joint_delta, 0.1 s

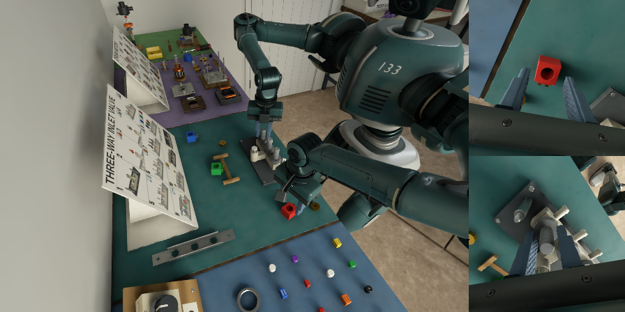R joints 95 44 -101 129 -92 82 22, 335 -137 71, 0 0 -100, -88 47 0, 27. L joints 103 41 -114 119 -89 71 -85, 379 146 54, 0 0 -100, 32 -95 0, 45. Torso joints 397. Base. Camera 636 442 617, -22 -67 -71, -94 34 -3

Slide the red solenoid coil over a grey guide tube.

R496500504497504503216500
